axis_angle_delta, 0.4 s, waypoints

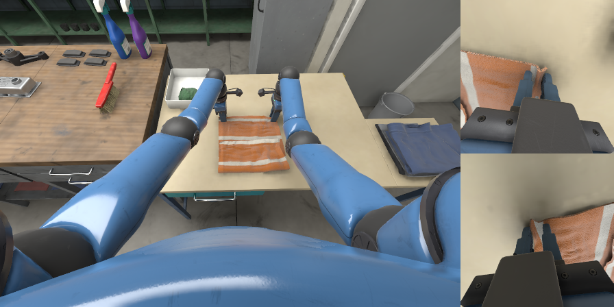R 666 -251 815, -7 7 -100, -100 3 7, 19. L 680 -7 816, -2 -10 -99, 100 -3 -2, 19. Base. Camera 94 -4 1511, 48 -3 -88, -6 -100 0

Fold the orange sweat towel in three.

right position: -0.3 0.0 -0.4; rotation: -0.64 0.49 0.59 0.2; gripper: 0.9
left position: -0.3 0.0 -0.4; rotation: -0.98 0.20 0.08 0.4; gripper: 1.0
base: 0.0 0.0 0.0
